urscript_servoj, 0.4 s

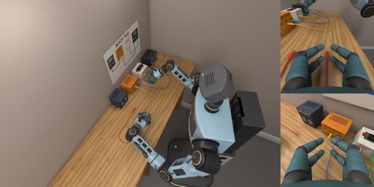R joints -13 19 38 131 54 -81 65, 445 -387 953, 76 20 -61, 26 -97 1, 16, tips 19 -16 131, 19 16 131, -19 16 131, -19 -16 131. L joints 28 8 -38 80 87 -77 14, 409 -106 871, -29 -88 -38, -95 31 1, 15, tips 19 16 131, 19 -15 131, -19 -16 131, -19 16 131. Torso joints 686. Base. Camera 260 455 1945, 18 -57 -80, -98 -19 -8
servoj([-0.2324, 0.3339, 0.6642, 2.2780, 0.9504, -1.4075, 1.1273]) # right
rq_move(219) # right
set_thumb([0.019, -0.016, 0.131]) # right
set_index([0.019, 0.016, 0.131]) # right
set_middle([-0.019, 0.016, 0.131]) # right
set_ring([-0.019, -0.016, 0.131]) # right
servoj([0.4825, 0.1371, -0.6622, 1.3930, 1.5243, -1.3499, 0.2458]) # left
rq_move(220) # left
set_thumb([0.019, 0.016, 0.131]) # left
set_index([0.019, -0.015, 0.131]) # left
set_middle([-0.019, -0.016, 0.131]) # left
set_ring([-0.019, 0.016, 0.131]) # left
set_torso([0.686])
set_base([0.000, 0.000, 0.0000])

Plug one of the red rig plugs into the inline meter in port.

set_middle([-0.019, 0.017, 0.131]) # right
set_ring([-0.019, -0.017, 0.131]) # right
servoj([0.4336, 0.0763, -0.6125, 1.2157, 1.6320, -1.3479, 0.0301]) # left
set_index([0.019, -0.016, 0.131]) # left
set_middle([-0.019, -0.017, 0.131]) # left
